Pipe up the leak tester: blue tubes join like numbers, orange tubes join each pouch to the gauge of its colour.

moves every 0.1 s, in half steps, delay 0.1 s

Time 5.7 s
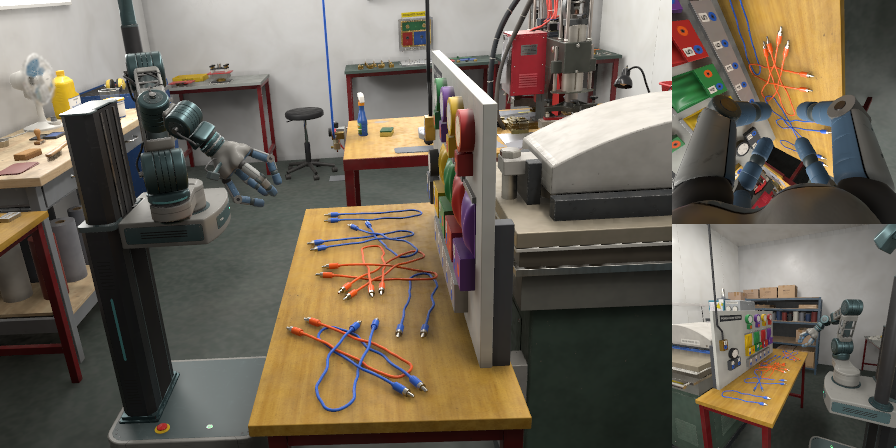C521 R446615613567574506464526589049t500466658i534500658m500534657r466500657e372543663

B500500419
B500500418
B500500417
B500500416
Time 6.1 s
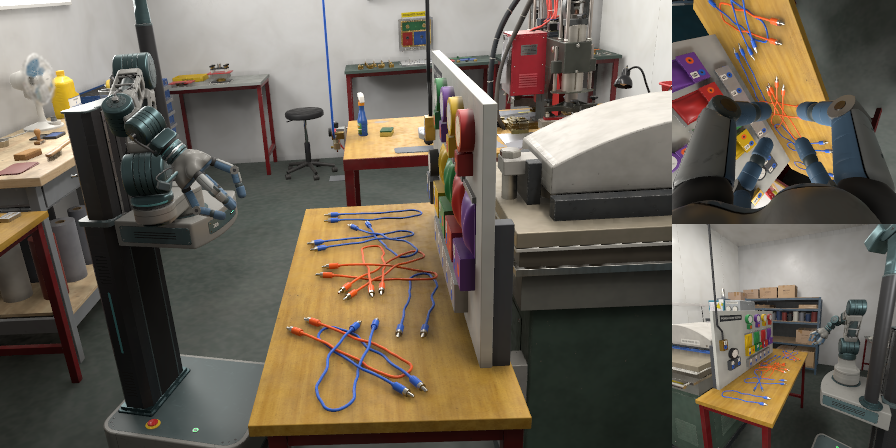C521 R425615594566574489486526596049t500466658i534500658m500534657r466500657e365543660

B500500415
B500500415
B500500417
B500500419
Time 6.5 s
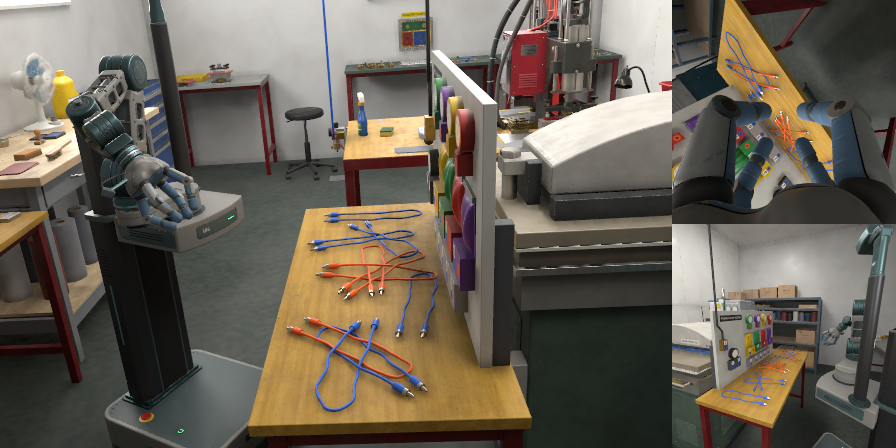C521 R399615580561574473511526596049t500466658i534500658m500534657r466500657e358543659

B500500422
B500500424
B500500428
B500500432
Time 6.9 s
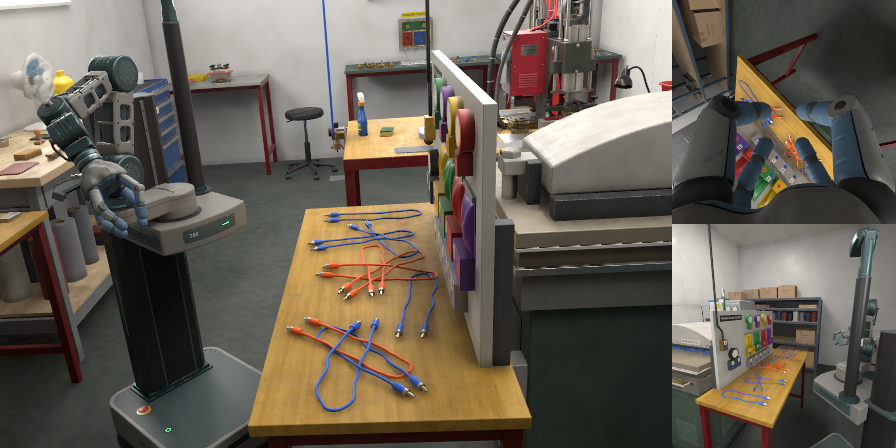C521 R372615573553574459533526591049t500466658i534500658m500534657r466500657e351543660

B500500437
B500500442
R502500500 B500500448
B500500454
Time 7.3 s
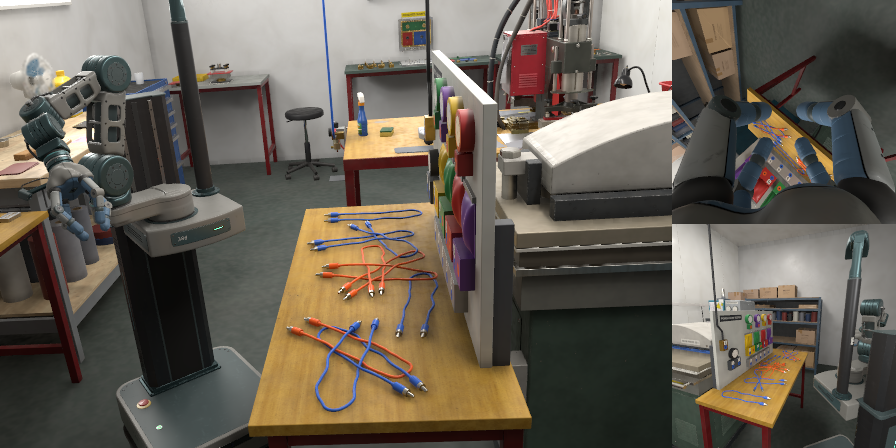C521 R351615573545574450549526583049t500466658i534500658m500534657r466500657e346543662

B500500460
B500500466
B500500473
B500500480
